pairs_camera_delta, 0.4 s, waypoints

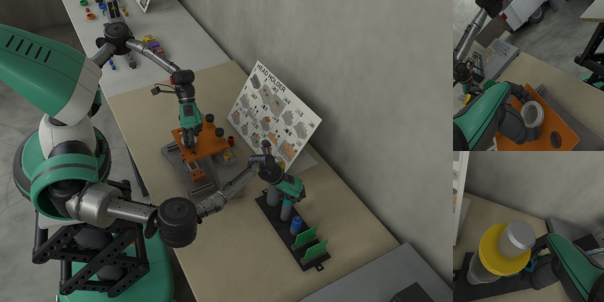R 208 157 1261, 0 67 74, 100 3 -3, 21, tips 16 28 124, 24 63 125, 7 65 125, -10 42 56, -22 42 51. L -139 -45 1363, 2 67 74, -20 -72 66, 55, tips 15 -12 124, 24 -81 126, 6 -82 126, -10 -43 56, -22 -42 51. Base. Camera 1168, -1 -67 -74

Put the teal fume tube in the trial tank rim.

R: position x=+0 y=+0 z=+0 grip=-15 thumb thumb_x=+2 thumb_y=+25 thumb_z=-8 index index_x=-2 index_y=-11 index_z=-4 middle middle_x=-1 middle_y=-14 middle_z=-5 ring ring_x=+0 ring_y=+0 ring_z=+0 little little_x=+0 little_y=+0 little_z=+0 | L: position x=+0 y=-1 z=-1 rotation rx=+0.0 ry=-0.3 rz=-0.4 grip=+17 thumb thumb_x=+0 thumb_y=+8 thumb_z=+0 index index_x=+0 index_y=-9 index_z=+0 middle middle_x=+0 middle_y=-9 middle_z=+0 ring ring_x=+0 ring_y=+2 ring_z=+6 little little_x=+1 little_y=+2 little_z=+5 | base forward=+0 left=+0 turn_left=+0.0
